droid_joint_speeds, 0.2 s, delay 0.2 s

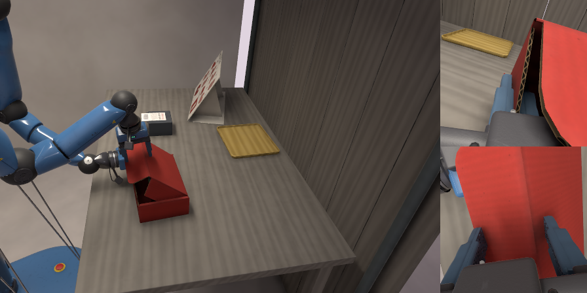R joints -33 19 96 7 -105 -68, 485 78 185, 10 20 -97, 97 21 14, 70. L joints -21 -12 79 -118 -43 130, 518 192 109, 96 28 1, 28 -96 8, 7. Torso joints 743. Base. Camera 611 -842 843, 14 82 -56, 99 -11 8

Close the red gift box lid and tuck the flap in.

[0.00, 0.00, 0.00, 0.00, 0.00, 0.00, 0.26, 0.00, 0.00, 0.00, 0.00, 0.00, 0.00, 0.75, 0.000, 0.000, 0.000, 0.00]
